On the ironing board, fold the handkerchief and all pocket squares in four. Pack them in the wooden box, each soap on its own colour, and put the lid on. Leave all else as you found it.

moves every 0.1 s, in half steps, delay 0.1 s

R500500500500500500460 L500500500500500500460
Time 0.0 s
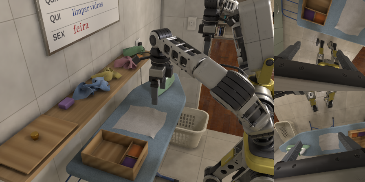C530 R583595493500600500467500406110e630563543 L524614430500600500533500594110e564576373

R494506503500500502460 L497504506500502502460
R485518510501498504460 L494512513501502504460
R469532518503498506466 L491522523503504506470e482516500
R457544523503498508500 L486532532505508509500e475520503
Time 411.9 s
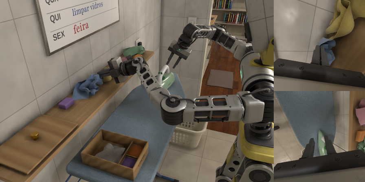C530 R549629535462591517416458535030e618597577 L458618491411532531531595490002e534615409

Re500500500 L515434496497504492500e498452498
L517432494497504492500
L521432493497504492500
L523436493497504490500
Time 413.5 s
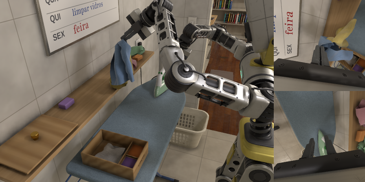C530 R549629535462591517416458535030e618597577 L491575481431566529561575474002e538584409

L571522485492500481500e507478481
L571528483493500479500e509472477
L568532487491500479500e511474477
L566534489491500479500e511474479
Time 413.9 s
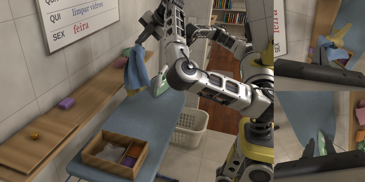C530 R549629535462591517416458535030e618597577 L506580478441577525571564471002e539579406

L562536492493500479500e511476481
L555538493493500479500e511478481
L553546495493500479500e510480483
L551550497492500481500e510482485
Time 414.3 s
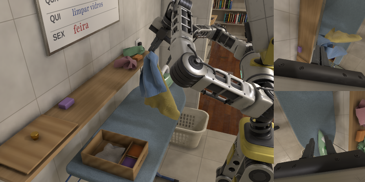C530 R549629535462591517416458535030e618597577 L520588476453586519580551467002e542574401

L545552498492500481500e510486487
L536548499494502483500e503496494
L526538499496502487500e496506499
L516526500497500492500
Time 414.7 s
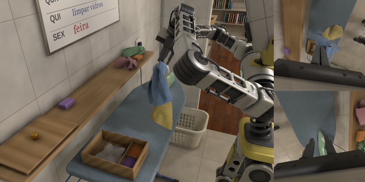C530 R549629535462591517416458535030e618597577 L530599475465593514585538464002e543571399

L508512501
L502504500
hold
hold
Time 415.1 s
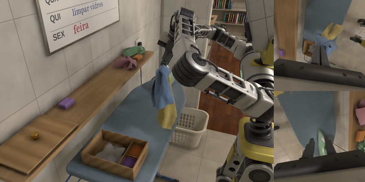C530 R549629535462591517416458535030e618597577 L532602475469594513587534464002e543572399

hold
hold
hold
hold
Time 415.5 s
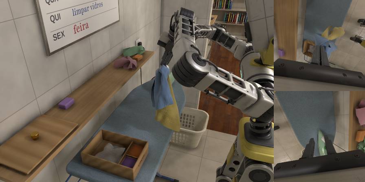C530 R549629535462591517416458535030e618597577 L532602475469594513587534464002e543573399

hold
hold
hold
hold
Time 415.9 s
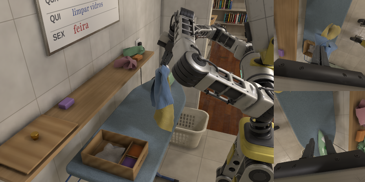C530 R549629535462591517416458535030e618597577 L532602475469594513587534464002e543573399

hold
hold
hold
hold
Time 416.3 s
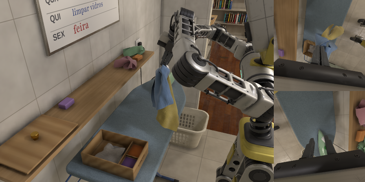C530 R549629535462591517416458535030e618597577 L532602475469594513587534464002e543573399

hold
hold
hold
hold
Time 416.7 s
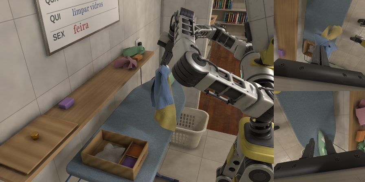C530 R549629535462591517416458535030e618597577 L532602475469594513587534464002e543573399

hold
hold
hold
hold
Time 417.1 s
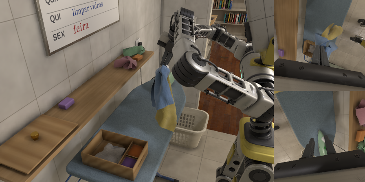C530 R549629535462591517416458535030e618597577 L532602475469594513587534464002e543573399

hold
hold
hold
hold
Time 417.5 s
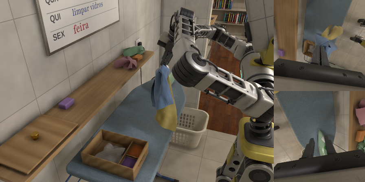C530 R549629535462591517416458535030e618597577 L532602475469594513587534464002e543573399

hold
hold
R500502498494500499510
R501506496488498498500
R501512494482496496500
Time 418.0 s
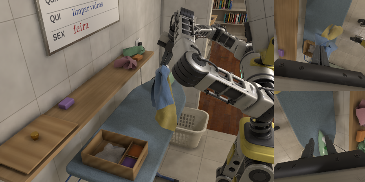C530 R549630535462591515416459536040e618597577 L532602475469594513587534464002e543573399

R501516492477496493500
R500518488473496490500
R500520486471494490500
R500522484471494492500
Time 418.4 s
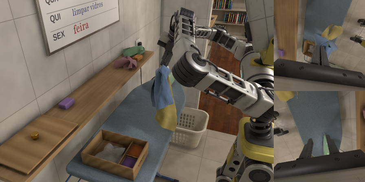C530 R549633533466594499413469539040e621600578 L532602475469594513587534464002e543573399

R498524482471494494500
R497526479471496494500
R497526479471496494500
R499526480471494494500
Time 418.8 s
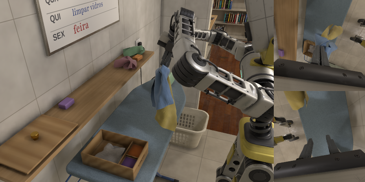C530 R549638529472593477410483541040e623605579 L532602475469594513587534464002e543573399

R497528477471494494500
R497530477470496496500
R495530477470496498500
R495530477471496502500
